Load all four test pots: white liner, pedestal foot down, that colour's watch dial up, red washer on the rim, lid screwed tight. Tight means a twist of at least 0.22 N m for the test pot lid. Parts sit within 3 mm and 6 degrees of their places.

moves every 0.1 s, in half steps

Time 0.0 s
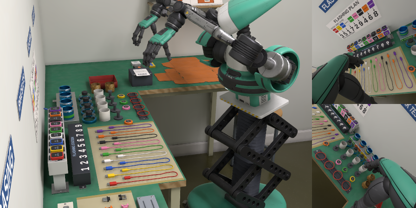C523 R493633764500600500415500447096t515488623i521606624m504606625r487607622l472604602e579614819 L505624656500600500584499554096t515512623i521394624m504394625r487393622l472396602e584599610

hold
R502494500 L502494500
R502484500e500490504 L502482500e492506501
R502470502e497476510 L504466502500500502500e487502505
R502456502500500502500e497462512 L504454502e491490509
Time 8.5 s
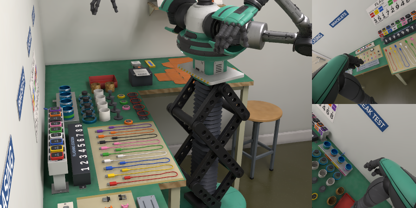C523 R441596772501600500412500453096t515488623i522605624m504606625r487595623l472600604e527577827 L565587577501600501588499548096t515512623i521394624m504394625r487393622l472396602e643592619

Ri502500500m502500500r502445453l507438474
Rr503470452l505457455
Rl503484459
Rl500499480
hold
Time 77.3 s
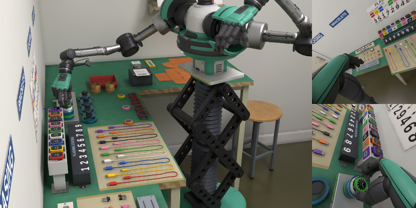C523 R403681678500600500485500401031t517521625i524568625m506567625r490543556l478542551e468634756 L565587577501600501588499548096t515512623i521394624m504394625r487393622l472396602e643592619

Rt500515497m500495499
hold
Rt500511498i499494499m500496499
Rt500504500i500498500m500499500
Rt500499500i500501500m500501500
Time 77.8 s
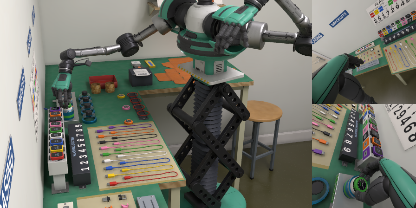C523 R403681678500600500485500401033t516520625i524568626m506568625r490543556l478542551e468634756 L565587577501600501588499548096t515512623i521394624m504394625r487393622l472396602e643592619

Rt500499500
R500500500t500499500i500502500m500502500
R500488500t500498500i500503500m500503500
R504474500t500495499i500508500m500508500r500499501l500499501
R532476501500504500500t500493499i500510500m500512500r500500503l500500503
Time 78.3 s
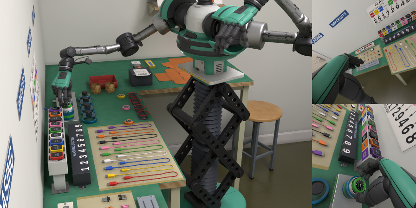C523 R404678678500600500485500401043t516516625i524574626m506574625r490543557l478541552e468634756 L564587577501600501588499548096t515512623i521394624m504394625r487393622l472396602e643592619

R568492501500508500500t499496500m500509501r500499505l500499504
R594510503500512500500t499498500m500504500r500499503l501497504
R604518504500512500500t499500500r500498506l501498505
R606524504500512498500i499500500
R606526502500512498500r500499504
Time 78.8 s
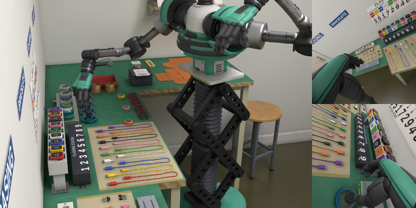C523 R426681679499600500476500403052t515513624i524580626m506580625r490541564l478539558e477642771 L565587577501600501588499548096t515512623i521394624m504394625r487393622l472396602e643592619

R606528502500512498500l501500502
R606530502500512500500r500500501
R606532504500512500500r500500501
R606534502500512498500
R602536502500512498500
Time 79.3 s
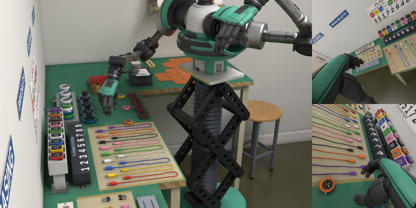C523 R454688680500600500465500406052t515513624i523580626m506580625r490540566l479539560e489649782 L565587577501600501588499548096t515512623i521394624m504394625r487393622l472396602e643592619

R598538502500512500500
R584536502500510500500
R564530502500506500500
R534518501
hold
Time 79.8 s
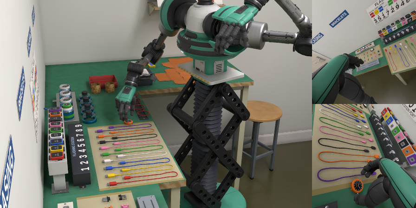C523 R473696680500600500458499409052t515513624i523580626m506580625r490540566l479539560e499654785 L565587577501600501588499548096t515512623i521394624m504394625r487393622l472396602e643592619

hold
hold
R500512502t500503500i500497500m500498500
R500522504500498500500t500504500i500498500l500500499
R502526504t500502500i500498500l500500499
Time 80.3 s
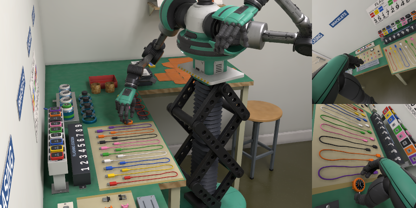C523 R473699681500600500459500409047t515516624i523578626m506578625r490540566l479539559e500654786 L565587577501600501588499548096t515512623i521394624m504394625r487393622l472396602e643592619

R500520504t500503500i500498500m500499500
R502514504t499500500i500499500l500500501
R502510504l500500501
Rt500499500
hold
hold
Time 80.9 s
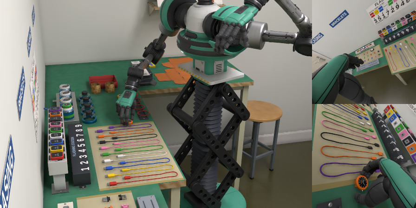C523 R473702681500600500459499409046t515516624i523577626m506578625r490540566l479539560e501654787 L565587577501600501588499548096t515512623i521394624m504394625r487393622l472396602e643592619

Rt500503500i500497500m500498500
Rt500505500i500495500m500495500
hold
Rt500505500i500494500m500495500
Rt500504500i500494500m500495500
Rt500504500i500493499
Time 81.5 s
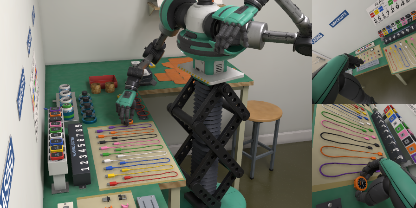C523 R473702681500600499459499409036t515522625i524574626m506571625r490540566l479539560e501654787 L565587577501600501588499548096t515512623i521394624m504394625r487393622l472396602e643592619

Rt500501500i500492499m500498500
Rt500499500i500496500m500501500
Rt500504499i500498499m500498499l500500499
Rt501510498i499496499m500496499r500500497l500500498
R502500502t501514497i499494498m500494498l501500497
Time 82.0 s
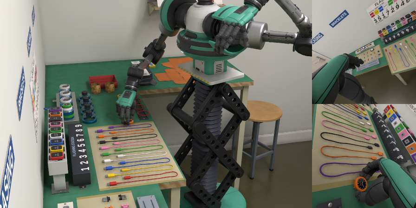C523 R473702681500600500459500409033t515522624i524570625m506570625r490540565l478539559e501654787 L565587577501600501588499548096t515512623i521394624m504394625r487393622l472396602e643592619

R500480500i499494499m500495499r500500497
R496458502r500500497l501501497
R478434504500498500500t501511498r500500497
R457426510500496500500r500500497l500500498
R432432517500494500500r500500497l500500498
